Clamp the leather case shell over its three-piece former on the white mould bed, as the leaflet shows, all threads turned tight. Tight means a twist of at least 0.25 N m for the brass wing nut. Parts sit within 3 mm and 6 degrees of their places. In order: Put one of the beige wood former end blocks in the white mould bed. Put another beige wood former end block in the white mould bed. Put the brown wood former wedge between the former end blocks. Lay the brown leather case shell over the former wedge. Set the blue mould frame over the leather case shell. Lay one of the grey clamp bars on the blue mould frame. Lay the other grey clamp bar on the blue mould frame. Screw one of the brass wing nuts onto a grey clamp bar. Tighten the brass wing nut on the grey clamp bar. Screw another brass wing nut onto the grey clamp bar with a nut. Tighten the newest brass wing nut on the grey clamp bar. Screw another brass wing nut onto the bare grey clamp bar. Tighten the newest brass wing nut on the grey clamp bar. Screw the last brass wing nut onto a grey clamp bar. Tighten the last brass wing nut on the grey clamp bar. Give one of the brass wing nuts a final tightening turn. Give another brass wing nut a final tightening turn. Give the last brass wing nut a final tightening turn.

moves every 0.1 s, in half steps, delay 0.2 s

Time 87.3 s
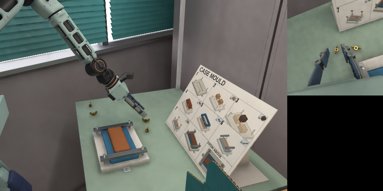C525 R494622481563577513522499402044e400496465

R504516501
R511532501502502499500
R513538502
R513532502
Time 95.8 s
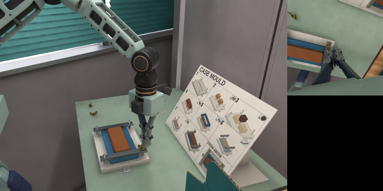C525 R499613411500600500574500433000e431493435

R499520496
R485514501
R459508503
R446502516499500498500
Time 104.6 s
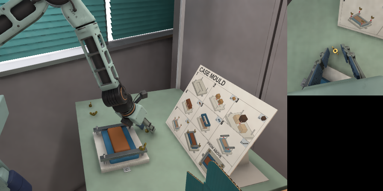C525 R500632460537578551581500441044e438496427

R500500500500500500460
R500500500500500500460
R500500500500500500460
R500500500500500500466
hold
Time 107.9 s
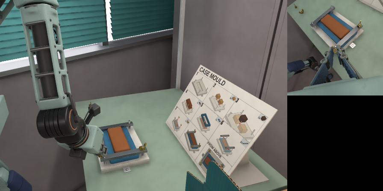C525 R462615401513577562598500478014e433481390

R508504525497500499500
R508506525
R504506518
R503506508
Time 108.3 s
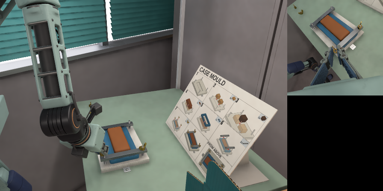C525 R463615403514578561598500478014e432481392

R501508504
R500510500
R500512500
R499514498
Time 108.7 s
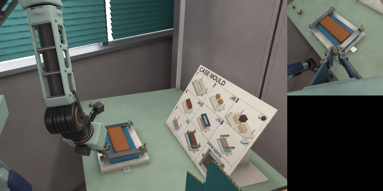C525 R463617406514578561598500478014e433481393

R501518497
R503512501
hold
R501506502
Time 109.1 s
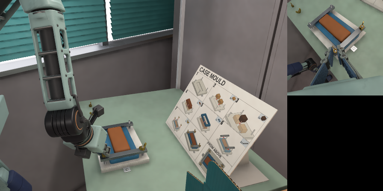C525 R463619406514578561598500478014e435483392

hold
R501506502500500500517
hold
hold
hold
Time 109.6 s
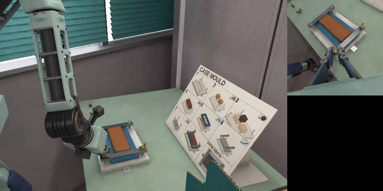C525 R463620406514578561598500478021e435484392

R499498498496500501500
R500492500484500503500
R499488503472500505500
R499484504467500507500
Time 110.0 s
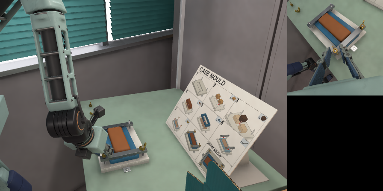C525 R463620406513580559598500478031e435483393

R501486502465500508500
R501486502465500508500e453472571
R503486503465500508500
R512486504465500508500
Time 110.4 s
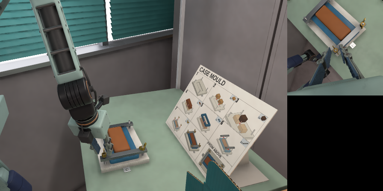C525 R463616406508593535598500478031e423474408

R521488506465500508500
R530494509465500508500
R534498512467500507500
R524500509479500505500
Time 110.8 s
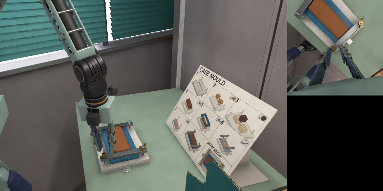C525 R467613407502600509598500479031e417474425

hold
hold
hold
R498502501500500500469
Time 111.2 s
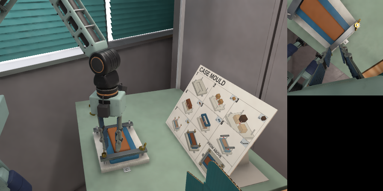C525 R470613408500600500598500479031e417478433

hold
R500500500
hold
hold
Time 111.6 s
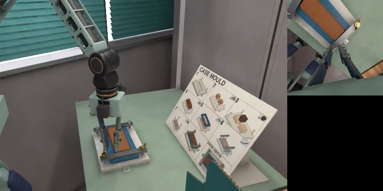C525 R470613408500600500598500479019e417478433

hold
R500502500
R499510496
R497518492500502500500
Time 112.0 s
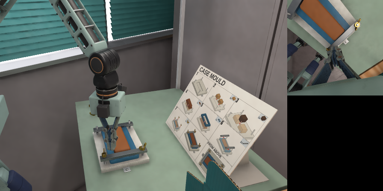C525 R470613408500600500598500479000e416478433

R498520494
R498516494
R495510472
R485506450
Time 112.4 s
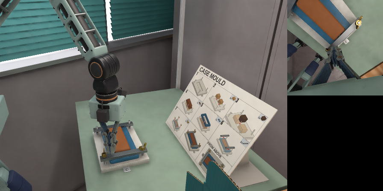C525 R470617407500600500598500478000e419480432

R463502460
R441500488
R439500521
R449502543500498500500
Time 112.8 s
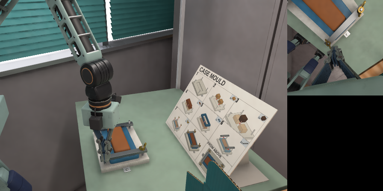C525 R465618400500600500597500478000e420478428

R480502560
R509500563
R539500546
R560500515
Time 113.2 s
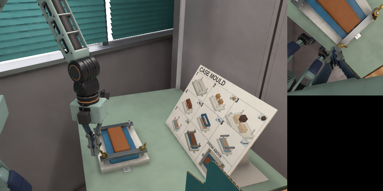C525 R457618409501600500598499478000e413474429

R564500482
R555500462
R525500443
R493500437
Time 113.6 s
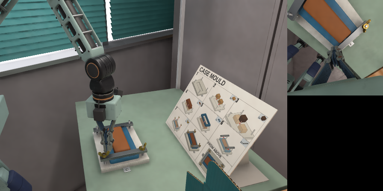C525 R469618409500600500598500478000e419480433

R462500452
R441500482
R435502514
R445502538
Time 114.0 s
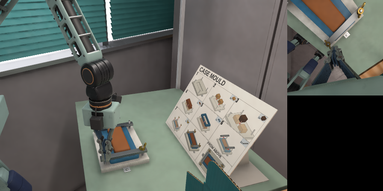C525 R465618400501600501598500478000e420478427

R475500557e472498535
R507500565
R538500548501500502500
R557500519
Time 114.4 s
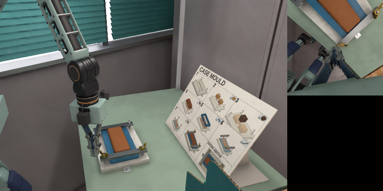C525 R457618410501600500598499478000e413475432

R566500488
R559500467
R530500445
R497500436
